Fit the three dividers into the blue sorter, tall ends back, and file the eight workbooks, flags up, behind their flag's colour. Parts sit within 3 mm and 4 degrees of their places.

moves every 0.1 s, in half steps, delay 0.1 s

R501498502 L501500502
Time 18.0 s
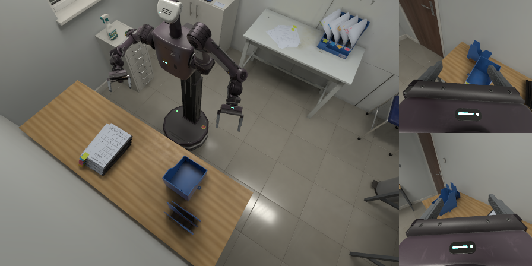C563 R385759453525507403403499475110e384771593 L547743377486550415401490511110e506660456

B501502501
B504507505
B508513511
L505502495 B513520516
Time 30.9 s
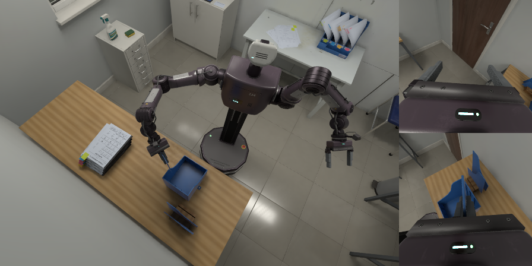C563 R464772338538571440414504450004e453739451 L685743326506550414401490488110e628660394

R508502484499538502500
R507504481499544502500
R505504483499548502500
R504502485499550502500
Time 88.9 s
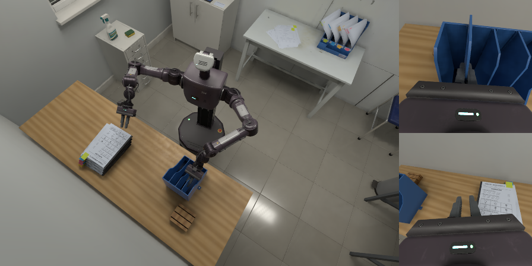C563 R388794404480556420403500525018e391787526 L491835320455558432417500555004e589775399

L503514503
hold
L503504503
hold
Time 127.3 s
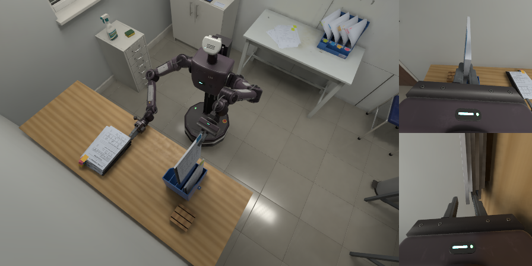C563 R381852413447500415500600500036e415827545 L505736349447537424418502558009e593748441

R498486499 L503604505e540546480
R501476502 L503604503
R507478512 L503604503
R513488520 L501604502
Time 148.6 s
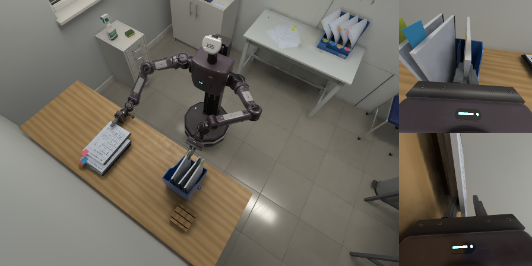C563 R343854435455500411500400500036e408808547 L491810358453537420414500550012e600780430

hold
hold
L503496503
hold
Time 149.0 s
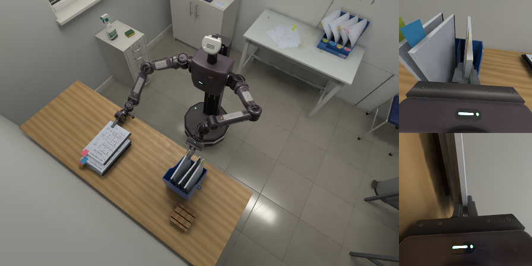C563 R343854435455501411500400499009e408808548 L490810358453537420414500550013e600780430

hold
hold
hold
hold
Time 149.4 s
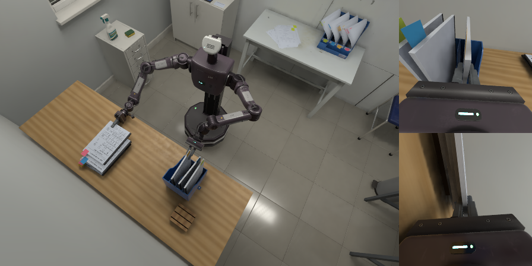C563 R343854435455501411500400499009e408808548 L490810358453537420414500550013e600780430

hold
R503492503
hold
hold
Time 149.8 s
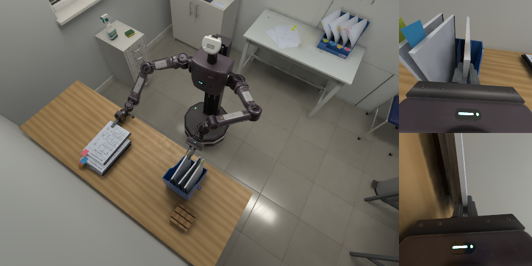C563 R343854435455501411500400499009e408807548 L490810358453537420414500550013e600780430

hold
hold
hold
hold
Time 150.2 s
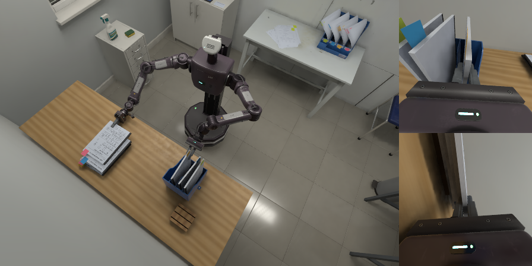C563 R343854436455501411500400499009e408807548 L490810358453537420414500550013e600780430

R504472501 L504498501500500500506
R504448501496500501500
R504418499490498497500
R509402496482494491500 L505498505
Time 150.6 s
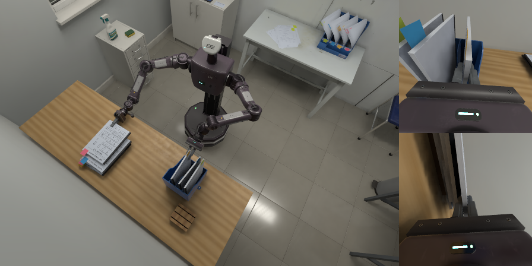C563 R343849435455502411500400498009e407804551 L490810358453537420414500550015e600780430

R518382488464484478500 L512500518502500501500
R527376482450476462500 L522502528
R536378480448470453500 L523500533
R542386482451466448500 L523500533
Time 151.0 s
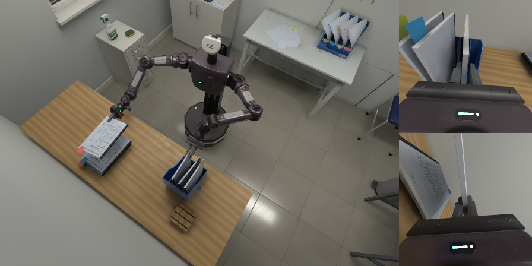C563 R346826433465489407481404519009e407800556 L492810361453538420414500550019e602780430

R548394483456460445500 L522498535
R553404485459458444500 L523498537
R559416486464456441500e501502482 L529496549
R566422486468452440500 L528492561502500501500
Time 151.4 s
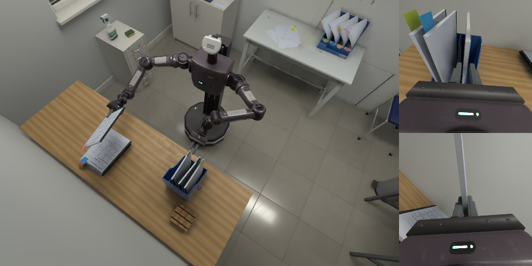C563 R356804429484469406437430534009e407801555 L497810369453538420414500550019e607781432

R573432488472448439500 L492474564514496508500
R577444489479446437500 L445456562528494518500e425468478
R581456490484444436500 L417438557537492526500e406456480
R584464493487442437500 L417426549538490530500
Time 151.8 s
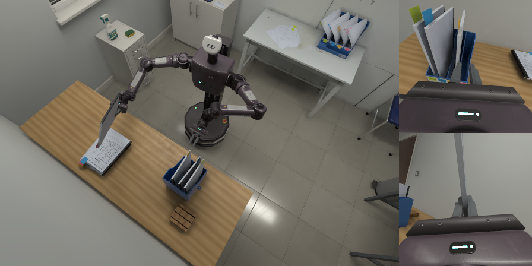C563 R371790426502454411404474512009e407802552 L494805382452543423413489548019e604778431

R594472496493438438500 L436414539538492537500
R600476497497436439500 L459406529537496541500
R606484497503436439500 L490400522532500543500
R608490497509436440500 L515400521527506546500
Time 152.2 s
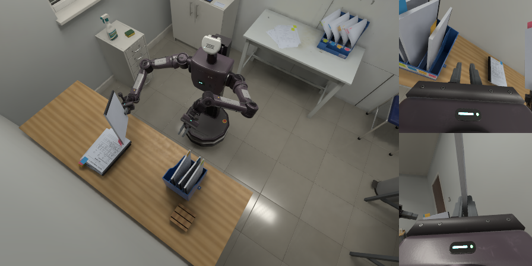C563 R390785424517446418408521467009e407806551 L479787390444550434418454535019e591771430

R610498500513434441500 L539406525523512547500
R609500501517434442500 L555416535519516546500
R607504503523434444500 L557432542514516541500e587534523
R606502505528436447500 L552450545510516532500e578530526
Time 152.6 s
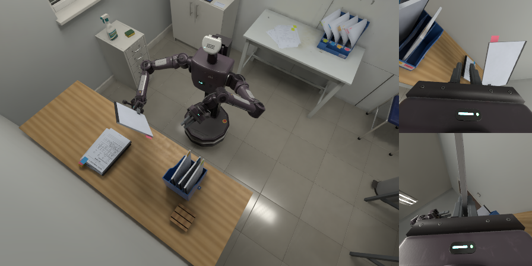C563 R413785423532444423453561436009e408809551 L486767396424538448442424529019e605775432

R604506506534438449500 L540466537507514522500
R597502509535442453500e500500494 L526480525504508516500
R583502507533448461500 L512492516502504507500
R567498505527458468500 L504498507501502502500
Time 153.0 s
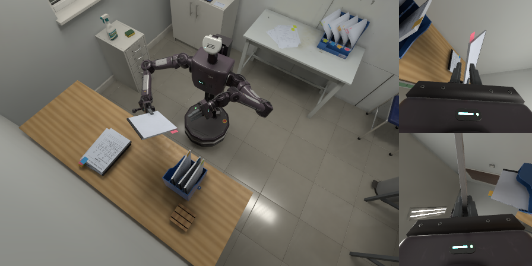C563 R436787424546450427511585448009e408809552 L495759403413525457460413528019e618780437

R546496506521472476500 L501498502
R531494506512482487500
R515492506504492493500
R507496504497498495500
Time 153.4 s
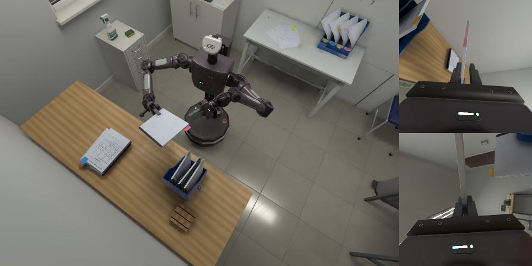C563 R447787425555455430536589471009e408809552 L495759404413525458462412528019e619781438

hold
hold
R501494502
hold
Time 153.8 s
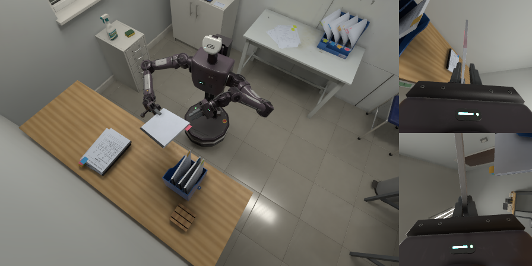C563 R447787425555454430538588472009e408809552 L495759404413525458462412528019e619781438

hold
hold
R501496502
R499498504 L499500504
R501498504497498497500
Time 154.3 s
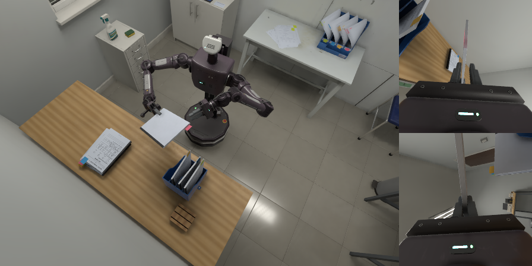C563 R447787425555454430538588472009e408809552 L495759404413525458461412528019e619781438

L501498502
R501494502496500499500
hold
L494502498500500500508
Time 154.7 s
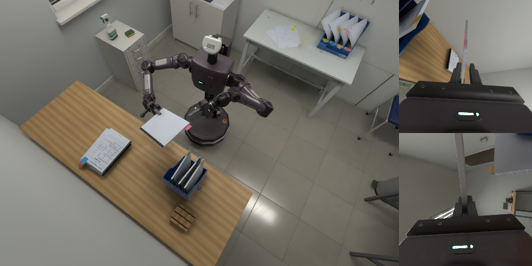C563 R447787425555454430538588472009e408809552 L495759404413525458461412528019e619781437

R503496503 L475512492
L461518484
L454516480
L454512480
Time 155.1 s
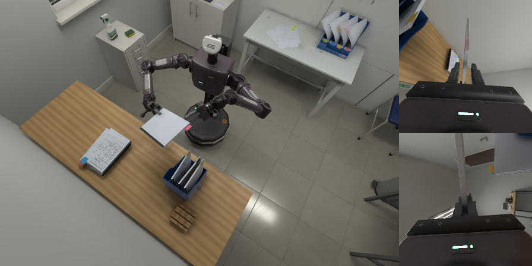C563 R447787425555454430538588472009e408809552 L489762401413525458461412527027e615781435

L459510483
L469508486
L480504491
L491502496
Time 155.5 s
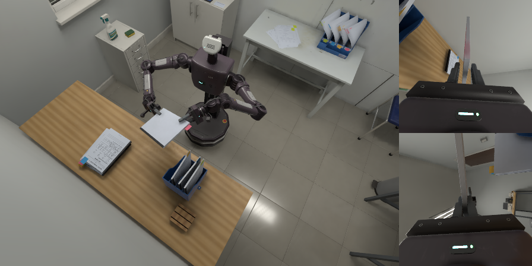C563 R447787425555454430538588472009e408809552 L480765397413525458461412528027e607781432

hold
L503498503
hold
hold
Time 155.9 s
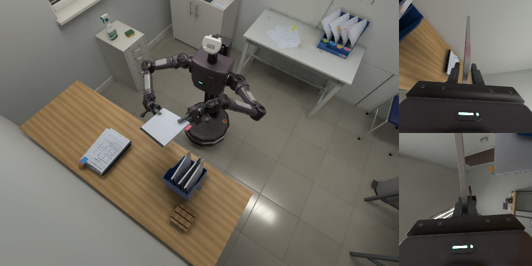C563 R447787425555454430538588472009e408809552 L479765396413525458461412528027e606781431

L501498502500500500473
hold
hold
hold
hold
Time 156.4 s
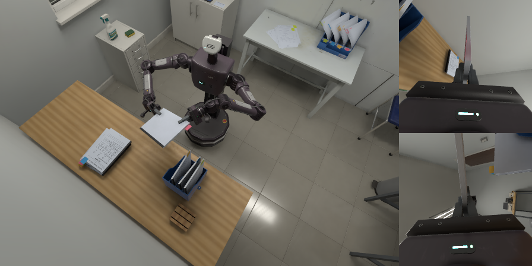C563 R447787425555454430538588472009e408809552 L479765396413525458461412527009e606781431

hold
hold
hold
R501496502500500500530
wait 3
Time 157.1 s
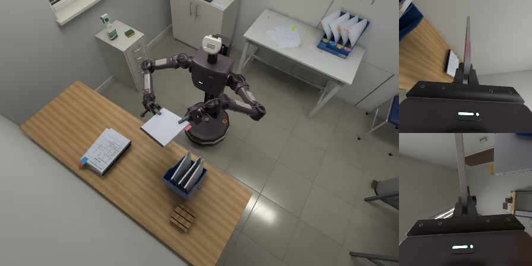C563 R447787425555455430538588473009e408809552 L479765396413525458461412527009e606781431

hold
hold
L503492503
hold
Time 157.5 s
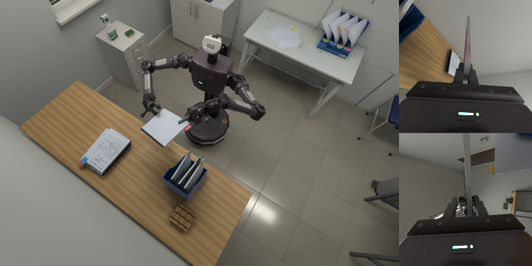C563 R447787425555454430538588472039e408809552 L479765396413527458460413527009e606781431

R497506510
R486514523
R470526544 L504492499496498501500
R453536562 L510484494489496493500
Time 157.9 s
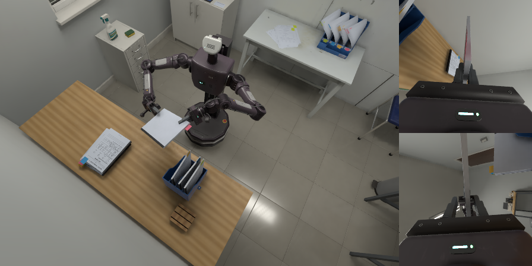C563 R446789427555454430539588472039e408809554 L479765396413527458460413527009e606781431

R443554560499510502500 L514474485481494485500
R435574543497530503500 L517462473473492476500
R435586520499546502500 L521450460468490471500e474446506
R434590499504554501500 L521438450465492468500e466438510
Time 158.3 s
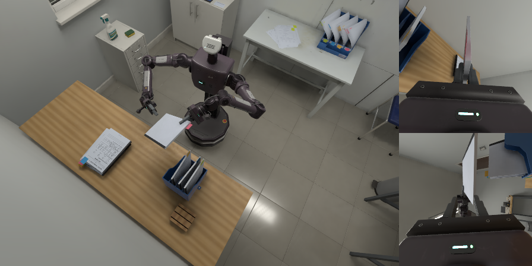C563 R433801439548454425534588468039e409808565 L482761392420532450447424537009e603774431

R438586484506556500500 L519430443463492466500e456438511
R439582474511554499500 L515424436464492464500e446434517
R438578467517552498500e505528472 L509414432464494464500
R437576463521552497500e504526468 L505408431464496464500
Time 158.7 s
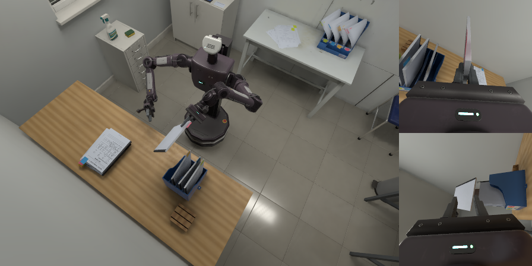C563 R419820436514458410519590461039e410813566 L485747379434539436426455549009e593759435

R438570459524550496500 L503408439467498467500
R439572457530548495500 L502418451470500472500
R436570459533546498500 L503432466476500479500
R436566461535542499500 L503452480483502487500
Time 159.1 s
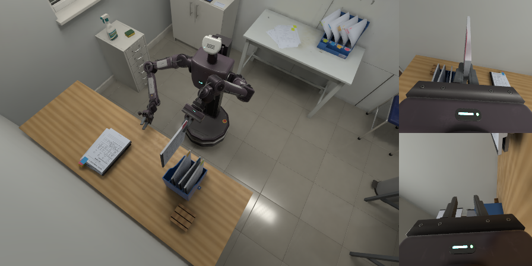C563 R404837427478476406509596473039e412819559 L485729366446540426417489554009e577744443

R438562467535536499500 L503470490489502493500
R444552475533530500500 L503484495
R456538485526522503500
R471526492520514503500
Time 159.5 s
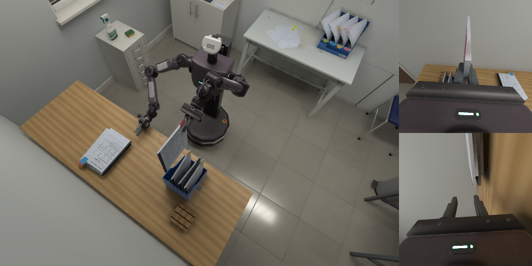C563 R390851420452500412505600497039e413823551 L485722363449539423417500556009e570740448

R485514496512508501500
R494502498 L503496503495500503500
R500498500
hold
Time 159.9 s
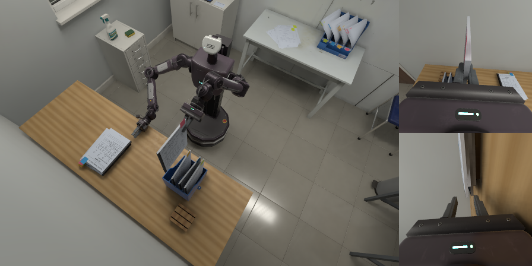C563 R386855418446507416504600506039e413823549 L485722363449538423417500556009e571741447

R502498501502500501500
L503496503
hold
R496496491 L503508503
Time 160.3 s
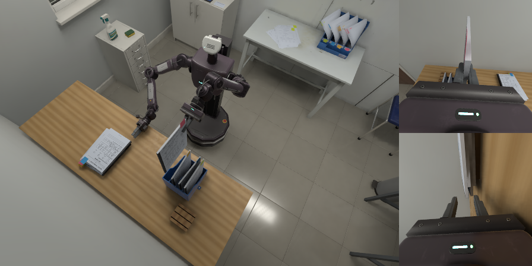C563 R385856418446508416504600507039e413823548 L485722363449537423417500556009e571741447

R484496473 L501528504496500499500
R478496459 L499552502
R478498459e507502456 L502574501498502499500
R483496471 L503590503500502500500
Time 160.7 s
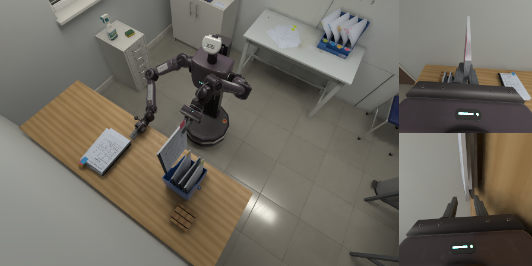C563 R382856413446508416504600507039e414824544 L484729363449537422417502555009e575744444

R492494483 L503598505
R497488495 L503602505
R500478500 L501602504
R504476507 L501602502
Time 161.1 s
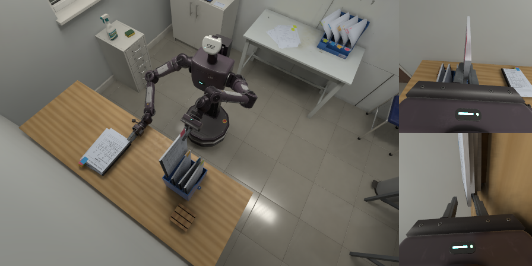C563 R379855408446508416504600507039e415824540 L484751363449537423417502556009e586755436

R510484517 L501604502e521540483
R517492523 L503604503
R518494525 L503602505498498501500
R516494525 L503602503
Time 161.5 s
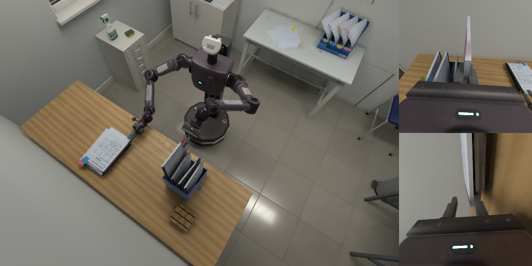C563 R381852411446508416504600507039e413823543 L484774363449537423417502556009e592764432

R516496525 L503600503500500500500
R516498525 L503592503
R516498525 L503576503
R513506520 L503558503
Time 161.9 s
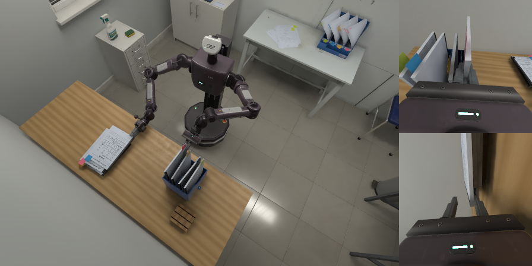C563 R384852416446508416504600507039e413822547 L484797363449538423417502555009e595774430

R508516510 L503540503
R494516500 L504524501
R472508495 L504508501
R456500493 L501496502
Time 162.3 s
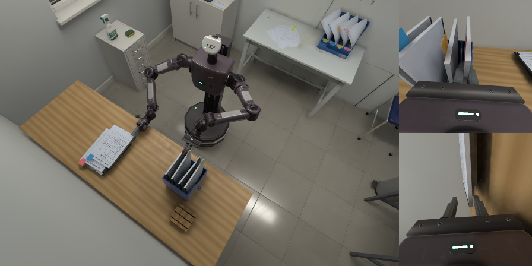C563 R385855418446508416504600507039e413823548 L484808363449538423417502555009e596778429

R453498492
R462498494 L501494502
R480498497
R492496500
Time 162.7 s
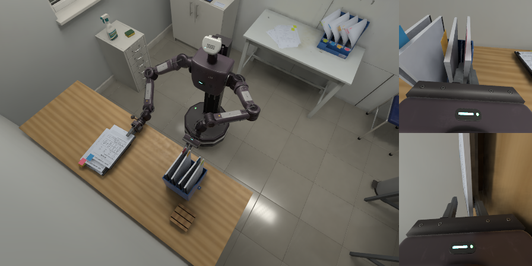C563 R375855416446508416504600507039e413823547 L484808363449538423417502555009e596778429

hold
hold
L501496502
hold
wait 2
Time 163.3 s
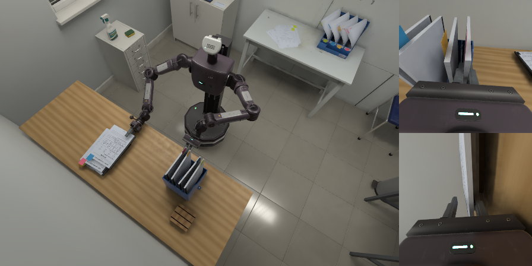C563 R374855416446508416504600507039e413822546 L484808363449538423417502555009e596778429

R504498501
hold
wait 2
L503496503496502501500
L503500503
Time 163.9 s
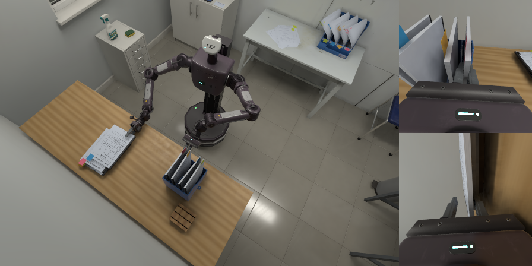C563 R374855415446508416504600507039e413823546 L484808363449538423417502555009e596778429

L503502503497502503500e499500498
L501502502e498496499
L502502501498500501500e491500496
L501504502500500500500
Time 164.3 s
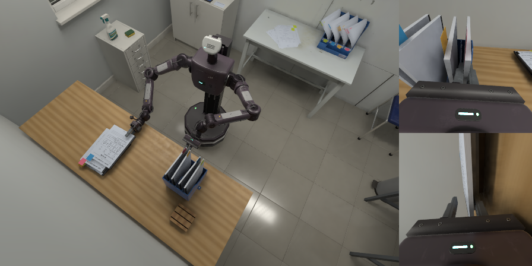C563 R374855415446508416504600507039e413822546 L484809363448537423418502557009e597778429

L501502502
hold
hold
L501498502498500501500
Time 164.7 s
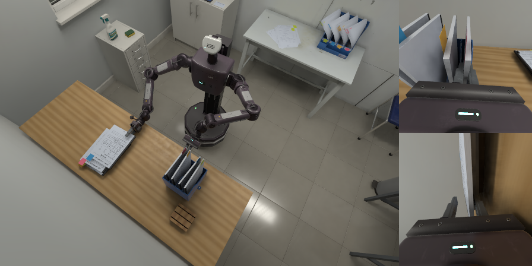C563 R374855416446508416504600507039e413822546 L484810363448538423418502557009e597778429

hold
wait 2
R502496501500500500461 L502498501500500500510
L502498501500500500506
hold
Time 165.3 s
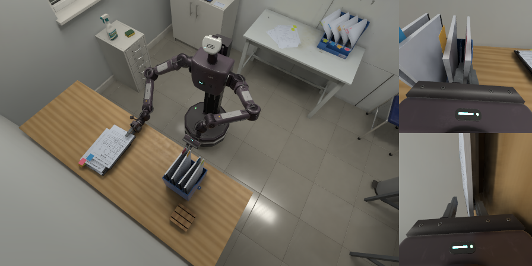C563 R374855415446508416504600507039e413822546 L484810363448538423418502557009e597778429

hold
hold
hold
hold
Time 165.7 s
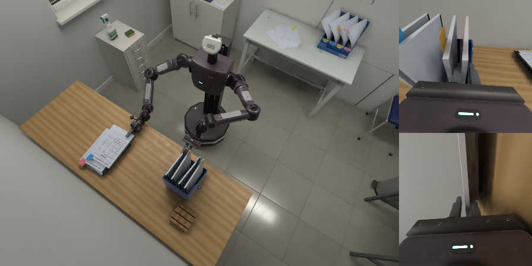C563 R374856415446508416504600507011e413823546 L484810363448538423418502557015e597778429

hold
L503496503
L507488506
L510478511
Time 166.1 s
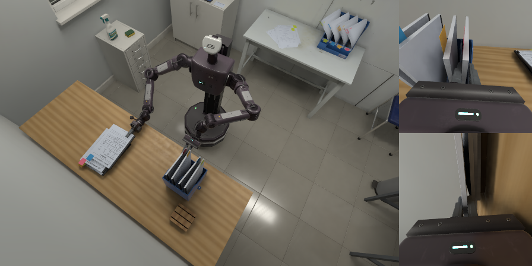C563 R374855415446505416503600504009e413823546 L484810363448538423418502557015e597778429

L511472515502500501500
L509466515
L511464515
L511470513
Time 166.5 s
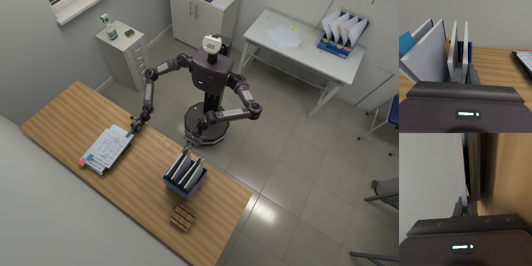C563 R374855415446505416502600504009e414823545 L486804365448538423418502557015e599776430

L512484509
L512496503
L508498502
hold
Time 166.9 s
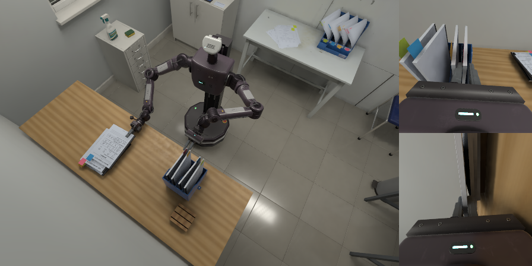C563 R374855415446505416502600504009e414823545 L488800367448538423418502557015e601775431

hold
R501480502502500499500
R501456502500500500500 L503498503
R503422503494498509500 L511498515
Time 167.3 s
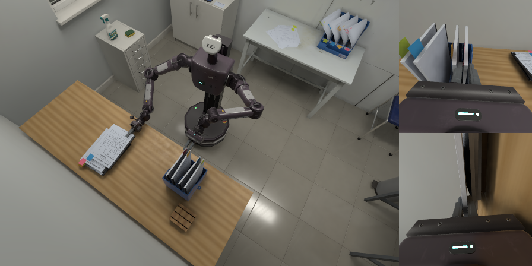C563 R374853416446506416503600505009e413823546 L488800367448538424418502557015e601775431

R509396504486494521500 L522496528
R523382514487488542500 L528496536
R536378528493482560500 L530494543
R546380539495482569500 L527482557505498503500
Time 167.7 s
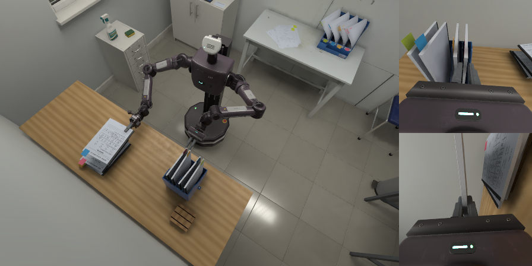C563 R377832418452491412482598500009e411817551 L492800373448538423418502557015e605775432

R554384545494486571500 L515466570514498510500e506480508
R562392547493492575500 L488442569528498518500e481468501
R567400546491496576500 L463420563541498527500e457460497
R569414537488498578500 L453418554545496532500e457464497
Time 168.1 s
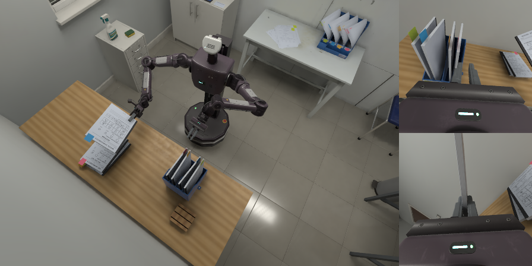C563 R389809427472469409434575494009e409809562 L492790387445544429418485555015e606772434

R570426526488500578500 L459420545544496536500e469476498
R569438514486504577500 L474426535539498541500e492492500
R567446503482506576500 L492432529536500543500
R565456490480506575500 L514440526532504545500
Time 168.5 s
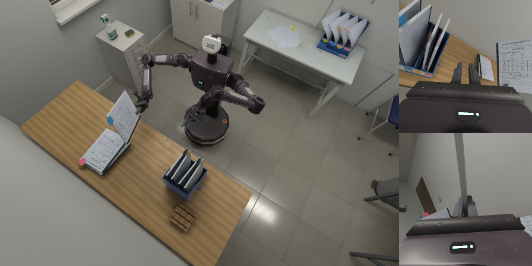C563 R404795432496452412404525491009e408805565 L484774396433547443427446542015e601766434

R559466480480508575500 L528444526527506546500
R558472469479508573500e497504441 L539452527522506543500
R553478462476508570500 L543460526517508538500
R547484452472508569500 L538472522511506528500
